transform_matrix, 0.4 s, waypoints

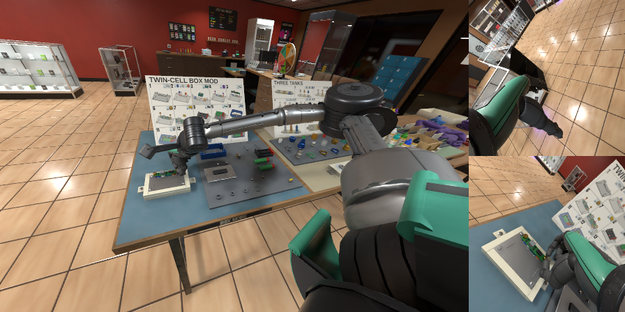R 534 -195 35, 5 1 -100, 100 -4 5, 2, tips 18 35 105, 18 59 108, 7 45 72, -9 41 65, -21 40 59. L 477 360 297, 0 0 -100, -85 -53 0, 96, tips 15 12 123, 21 -106 124, 4 -106 125, -13 -107 122, -28 -104 102. Base. Head -40 30. Camera 130 -58 400, 59 -56 -58, -64 -76 9
right matrix: 0.041 0.998 0.054 0.534 0.999 -0.041 0.005 -0.195 0.007 0.053 -0.999 0.035; gripper: 0.002; thumb: 0.018 0.035 0.105; index: 0.018 0.059 0.108; middle: 0.007 0.045 0.072; ring: -0.009 0.041 0.065; little: -0.021 0.040 0.059
left matrix: 0.531 -0.848 0.002 0.477 -0.848 -0.531 0.000 0.360 0.001 -0.001 -1.000 0.297; gripper: 0.096; thumb: 0.015 0.012 0.123; index: 0.021 -0.106 0.124; middle: 0.004 -0.106 0.125; ring: -0.013 -0.107 0.122; little: -0.028 -0.104 0.102
base: 0.000 0.000 0.000
head: -0.704 0.522

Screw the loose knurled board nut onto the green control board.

right matrix: 0.041 0.998 0.055 0.534 0.999 -0.041 0.005 -0.195 0.007 0.055 -0.998 0.035; gripper: 0.001; thumb: 0.008 0.035 0.105; index: 0.027 0.056 0.108; middle: 0.007 0.045 0.071; little: -0.020 0.040 0.058
